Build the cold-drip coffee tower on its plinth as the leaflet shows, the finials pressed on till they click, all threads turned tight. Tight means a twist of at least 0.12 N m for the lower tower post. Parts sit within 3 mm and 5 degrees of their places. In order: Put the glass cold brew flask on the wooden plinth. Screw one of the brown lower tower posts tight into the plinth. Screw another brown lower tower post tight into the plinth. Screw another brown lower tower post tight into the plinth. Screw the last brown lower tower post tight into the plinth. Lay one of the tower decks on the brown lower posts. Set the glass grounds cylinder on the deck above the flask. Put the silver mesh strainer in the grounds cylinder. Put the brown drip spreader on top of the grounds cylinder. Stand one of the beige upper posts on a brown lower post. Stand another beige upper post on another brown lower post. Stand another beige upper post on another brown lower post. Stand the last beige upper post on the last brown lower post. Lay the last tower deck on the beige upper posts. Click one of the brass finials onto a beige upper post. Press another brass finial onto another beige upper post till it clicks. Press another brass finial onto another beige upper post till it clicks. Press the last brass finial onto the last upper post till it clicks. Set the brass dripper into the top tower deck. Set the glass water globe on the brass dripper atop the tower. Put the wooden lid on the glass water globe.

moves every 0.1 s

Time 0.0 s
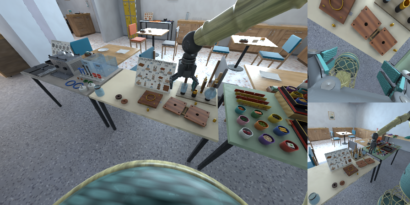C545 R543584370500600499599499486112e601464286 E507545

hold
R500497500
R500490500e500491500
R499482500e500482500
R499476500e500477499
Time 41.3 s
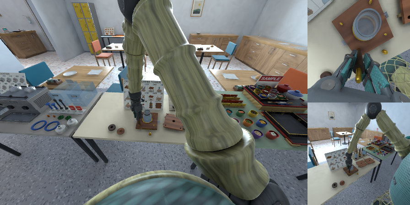C541 R470653390499600499560500420021e494489341 E473541

R500500500500500500500
hold
R501500500
hold
R500500500
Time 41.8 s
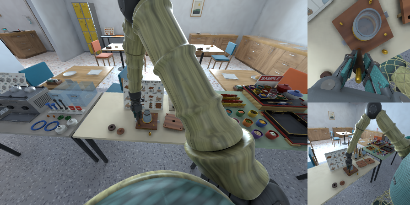C541 R470653390499600499560500420021e494489341 E473541

hold
hold
hold
R502499501501488499513
R503498502501473499500
R502498502500459500500
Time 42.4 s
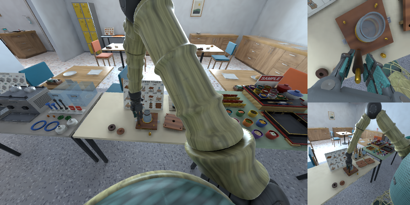C541 R471653390500600499574500433034e496488342 E473541

R501499501500450500500
R500500499500445500500
R499500499500444500500
R499500499500445500500e532505519
R500500499500444500500
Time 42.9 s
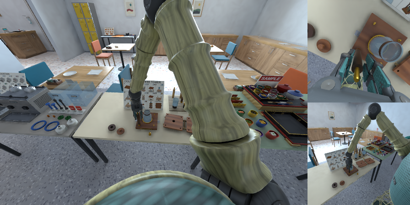C541 R471653390500600499597500526034e512489351 E473541

R500500499500444500500
R499500499500444500500
R499500499500445500500
R500500500500444500500e538515520
R500500500500445500500
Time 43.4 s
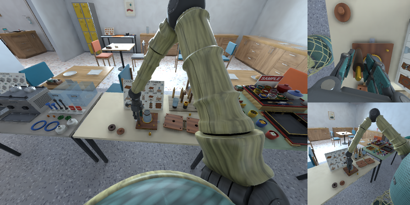C541 R471653390501600500526500597034e530495361 E473541

R500500499500445501500
R499500499500445501500
R499500499500444500500
R500501500500444500500e531523516
R500500500500445501500
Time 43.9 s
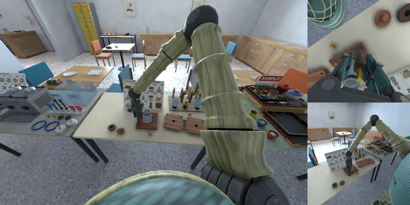C541 R471653390500600500429500571034e548506369 E473541

R500500499500445501500
R500500499501444500500e523521510
R500501499501445500500
R500500500500446501500
R499500500500447501500e517518507
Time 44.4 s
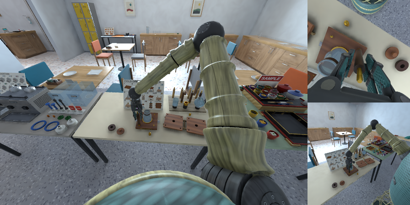C541 R471653390500600500403500477034e560516374 E473541

R499500500500447500500
R500500499500455500500
R500500499500464500466e510511504
R500499499500488500500
R500500500500515500500
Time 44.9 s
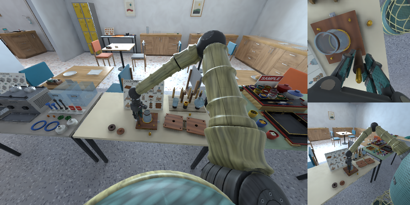C541 R471653390500600499439500421023e565522377 E473541

R499500500500536500500e492490497
R499500500500548500500
R500500501500553500500e486484494
R500500501500554499500
R501500501500555499500e482482492
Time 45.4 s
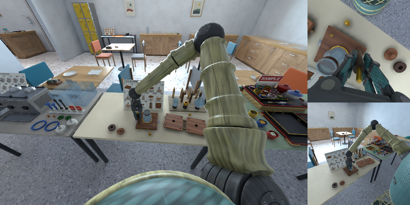C541 R471653390499600499400499492021e559515374 E473541

R501500500500556499500
R501500500500556499500e478480490
R501499500500556499500
R502499500500556499500
R502499500499556499500
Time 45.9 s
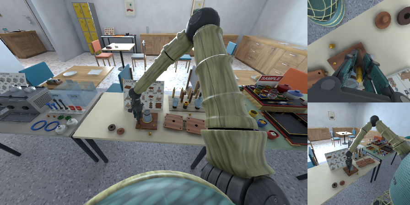C541 R471653390499600500442499582021e547504369 E473541

R502499500499556498500e468480485
R502499500500556498500
R502499500500557498500
R503499501500557499500e464483481
R503499501500557499500
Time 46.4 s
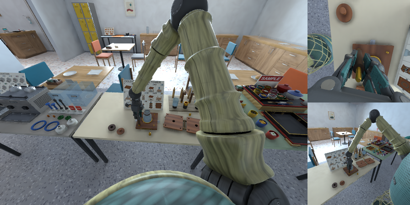C541 R471653390499600499542501591021e529495360 E473541

R502499501500556498500
R502498501500556498500
R503498501500557498500e465490480
R503498501500557498500
R503498502500557498500
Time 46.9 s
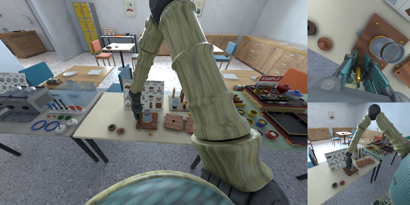C541 R470653390499600499600501509021e512490351 E473541

R503498502501556498500
R503498502501557498500
R504498502501550499500
R504498502501540499513
R503498502501517498500e488499492
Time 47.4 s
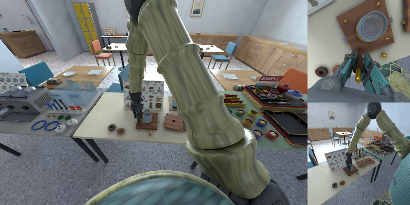C541 R470653390499600499567500426022e497488343 E473541

R503498502501491498500
R500500500500468499500
R499500499500453500500
R499500499500447500500
R500500499500446500500
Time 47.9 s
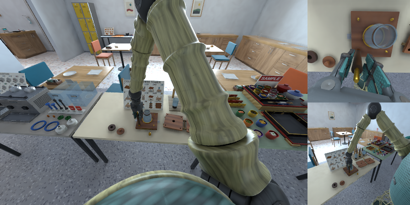C541 R471653390500600499597500475034e505489347 E473541

R500500500500445500500
R499500500500445500500
R499500499500445500500
R500500499500446500500e535510519
R500500499500446500500
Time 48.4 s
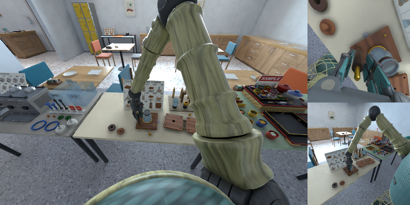C541 R471653390500600500571500570034e522492356 E473541

R500500499500446500500
R499500499500445500500
R499500499500445501500
R500500499500446501500e536520518
R500500500500445500500
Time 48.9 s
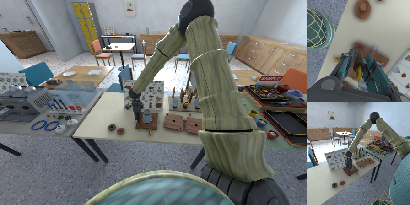C541 R471653390500600500477500597034e540500366 E473541

R499500500500445500500
R499500499500446501500e530522514
R500500499500446501500
R500500500500445501500e524521511
R499500500501445500500e522521510
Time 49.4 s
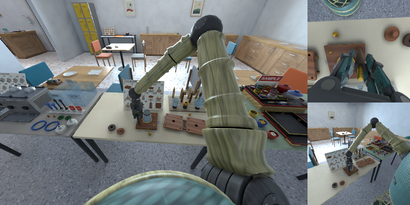C541 R471653390500600500405500531034e555512373 E473541

R499500499501445500500
R500500499500446500500
R500500499500447501500e516517506
R499500499500452501500
R500500500500461500500
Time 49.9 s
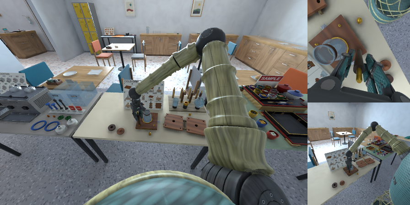C541 R471653390500600500421500438034e564521376 E473541

R499500500500475500500e507508503
R499500499500489500500
hold
hold
R500500500500512500466
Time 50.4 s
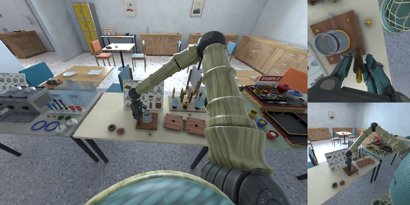C541 R471653390500600500438500422034e565523377 E473541

R500500500500525500500
R500499500500537500500e492490496
R501499500500546500500
R501499500500550499500e487485494
R501499500500551499500
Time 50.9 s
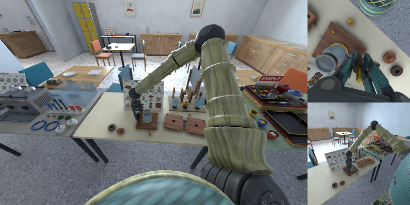C541 R471653390500600500402500480021e561517375 E473541

R501499500500552499500
R502499500500552499500e482482492
R502499500500551499500
R502499500499551499500
R501499500499551499500
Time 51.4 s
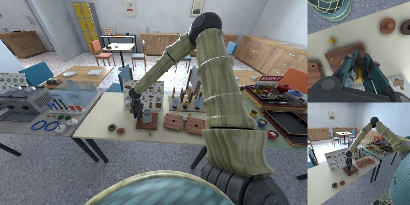C541 R471653390499600500427499568021e551508370 E473541

R502499500500551498500e473480488
R502499500500551498500
R502499500500551499500
R502499500500551499500
R502498500500551498500
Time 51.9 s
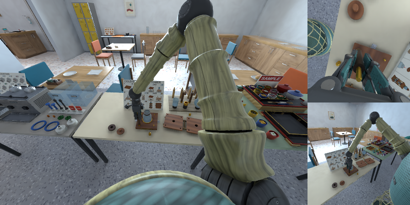C541 R470653390499600500513500599021e536498364 E473541

R502498501499551498500e468485483
R502498501500549499500
R502498501500539499500
R502498501500528499500
R502498501501523499500e485494491
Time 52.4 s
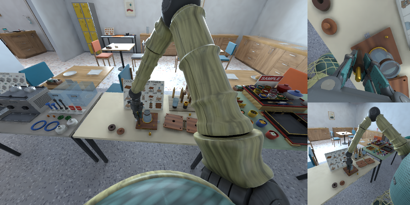C541 R471653390499600499578501562021e522492357 E473541

R502498501501521499500
R502498501500521499500
R502498501500521499500
R502498501500521499500
R502498501500521499500
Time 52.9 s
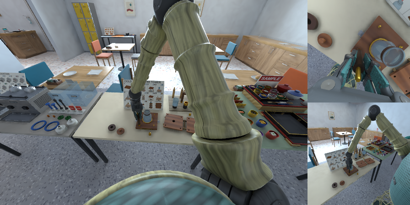C541 R470653390499600499595501531020e516491353 E473541

R502498501500521499500
R502498502500521498500
R503498502500521498500
R503498502501520499500
R500500500500494500500
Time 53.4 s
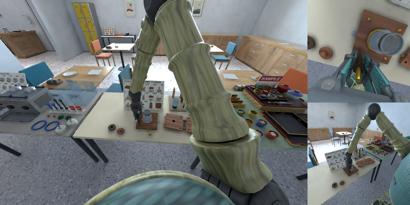C541 R471653390499600499600500493021e509489350 E473541

hold
hold
hold
hold
R501500500500503500500
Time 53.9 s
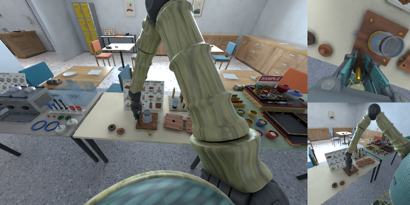C541 R470653390499600498600501501020e511490351 E473541

R501500500500507500500
R501500500500512500500
R500500500500516499500
R500500500500517499500
R501500500500517499500
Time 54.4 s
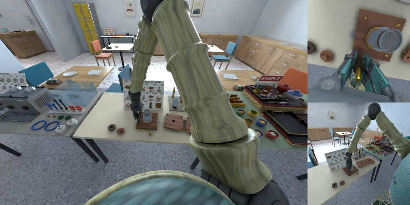C541 R470653390499600498598500479021e507489349 E473541

R501500500500514500500
R501500500501511500500
hold
R501500500500503499500
hold
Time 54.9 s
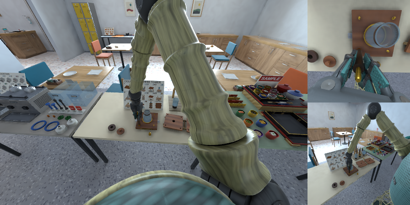C541 R470653390499600499594500465021e505489347 E473541

hold
R500500500500500500500
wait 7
R500500500500500500517
hold
hold
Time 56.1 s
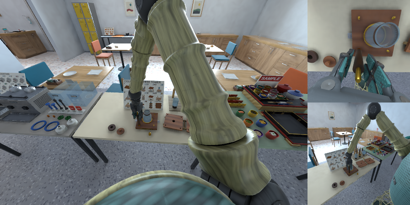C541 R470653390499600499593500464038e504489347 E473541

hold
hold
hold
R500489500
R500477500
R500463500
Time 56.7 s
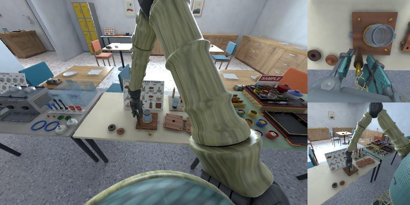C541 R470647390499600499593500464038e506486345 E473541

R501455500
R502458502
R507467505500499499500
R520475515500494499500
R534480526500487500512e544494510
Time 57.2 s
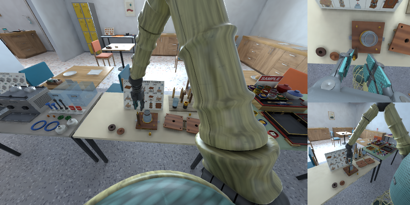C541 R477628394500600499595500470038e516474337 E473541

R545485533500479500500e558500519
R551489537500473500500e561505521
R552493538500470499500e562510521
R551494538500470499500e561513519
R552496538500470499500e560517517
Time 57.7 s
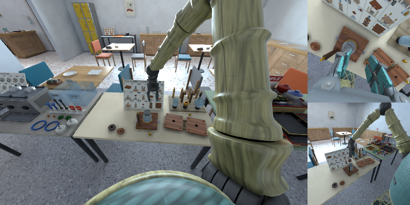C541 R504623414500600499598500521050e549477347 E473541

R553497538501470500500e560519515
R553499539501470500500e558522514
R552499539501470499500e555525512
R552500539501470499500
R552500538501470500500
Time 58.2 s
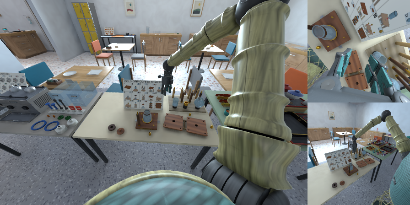C541 R533622435500600499571501570050e581490353 E473541

R552501538501471500500
R552502538501471499500
R551503539501470499500e537535508
R551504538501470499500e534537508
R552507538501471500500e528537509
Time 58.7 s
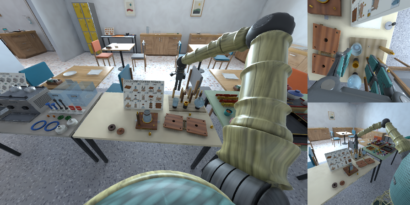C541 R561624455500600499524501597050e603509357 E473541

R550509537501471500500e521536510
R544512534501473499500e514534511
R537514529501477499500
R525515520501485500500
R513514511501494500500
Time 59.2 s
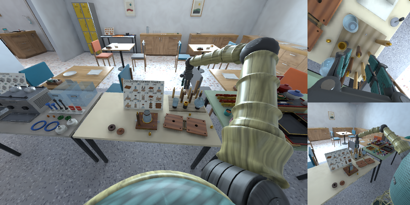C541 R582632470499600499485501599050e610527362 E473541

R503508504
hold
hold
hold
hold
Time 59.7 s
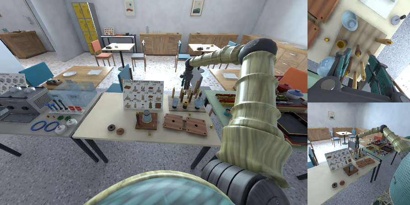C541 R581633470499600500485500599050e609528363 E473541

hold
R499500499
R499500499
hold
R500500500
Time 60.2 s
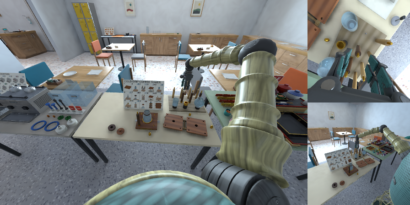C541 R582633470499600500485500599050e609528363 E473541

hold
hold
R498506497
R498514496501500499500
R499523497
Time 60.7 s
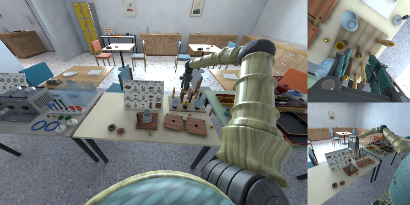C541 R581637470500600500485500599050e609528364 E473541

R500528499
R500530499
R499529499
R499524499e499515506
R499518499
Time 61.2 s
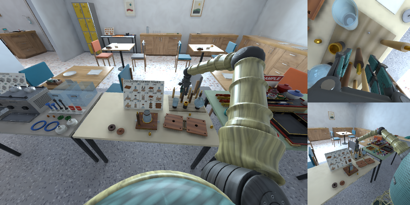C541 R582653469500600500485500599050e607535367 E473541

R499513499
R500510499
R500505499
hold
hold
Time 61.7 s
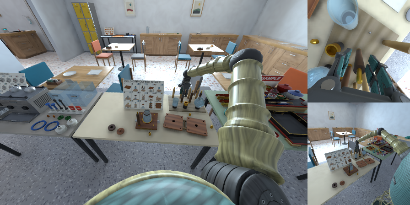C541 R581656469500600500485500599050e607538368 E473541

hold
hold
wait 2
R501499500
hold
hold
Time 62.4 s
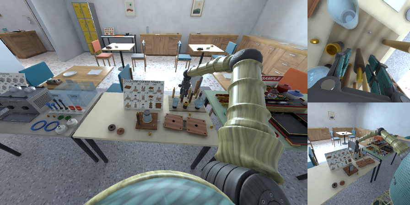C541 R582656469500600500485500599050e607538368 E473541

hold
R499499499500500500460
R499499499500500500460
R499499499500500500460
R500499500500500500476
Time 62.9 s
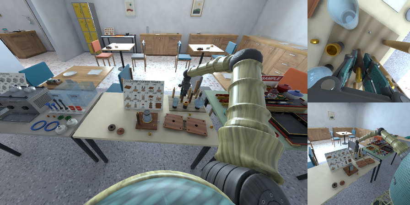C541 R582656469500600500485500599021e607538368 E473541

hold
hold
R499495499
R499489499
R499481499
